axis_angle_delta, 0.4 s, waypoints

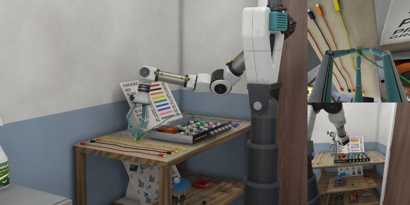R 664 -89 874, 2 22 -97, -68 -71 -18, 23, tips 0 -18 199, 16 9 199, -16 9 199. Base. Camera -606 1649 1345, 55 -82 -15, -83 -56 0

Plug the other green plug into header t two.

position: -0.1 -0.2 0.6; rotation: -0.13 0.81 -0.57 6.1; gripper: 2.3; thumb: 0.0 0.0 0.0; index: 0.0 0.0 0.0; middle: -0.1 0.0 0.0
base: 0.0 0.0 0.0
